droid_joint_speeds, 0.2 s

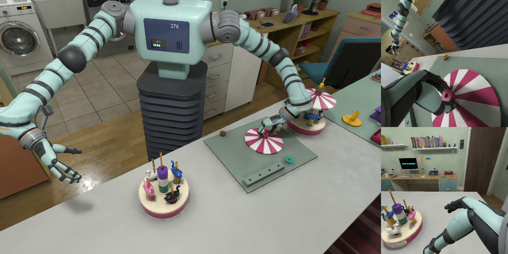R joints 75 24 -39 16 136 -82 0, 644 -120 200, -35 62 -70, 88 47 -2, 81, tips 13 -10 103, 18 89 104, 3 90 105. L joints -28 56 19 100 126 -93 -60, 220 469 47, 0 0 -100, -32 95 0, 23, tips 13 -21 104, 20 -57 105, 5 -57 105. Torso joints 321. Base. Camera 1002 263 711, -75 -12 -65, -18 98 2

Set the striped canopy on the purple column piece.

[0.00, 0.00, 0.00, 0.00, 0.00, 0.00, 0.00, 0.00, 0.000, 0.000, 0.000, 0.000, 0.000, 0.000, 0.000, 0.000, 0.000, -0.03, 0.03, 0.03, 0.04, 0.03, 0.00, 0.03, 0.92, 0.005, -0.021, -0.008, 0.000, 0.006, -0.001, -0.001, 0.005, -0.004, 0.000, 0.000, 0.000, 0.00]
